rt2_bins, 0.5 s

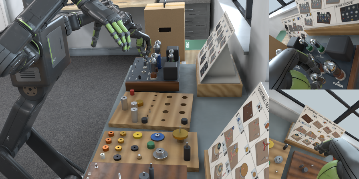R 422 -338 452, 0 0 -100, 97 -26 0, 96, tips 15 -12 123, 21 106 124, 4 106 125, -13 107 122, -28 104 102. L 436 293 203, 2 0 -100, -68 -73 -1, 12, tips 15 -34 124, 24 -62 125, 7 -60 125, -10 -42 56, -22 -42 51. Base. Camera 650 -1253 735, -16 89 -42, 99 14 -7

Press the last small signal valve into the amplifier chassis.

0 128 129 128 128 128 128 0 128 128 128 128 128 128 128 128 128 128 128 128 128 128 128 113 188 82 127 129 141 255 128 128 128 128 128 128 128 128 128 128 128 128 128 128 128 128 128 128
